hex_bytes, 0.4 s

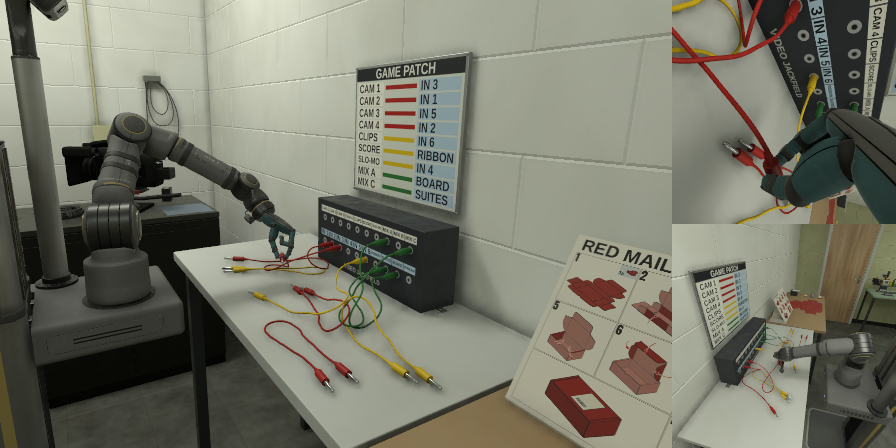R -139 367 1157, 3 82 -57, 99 4 11, 3, tips 13 28 104, 14 50 106, 6 37 54. Base. Camera 459, 0 24 97, 100 -1 0

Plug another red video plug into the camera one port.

82E8D055E63B82E42AFFF80080080080080080080180D7F1800800800
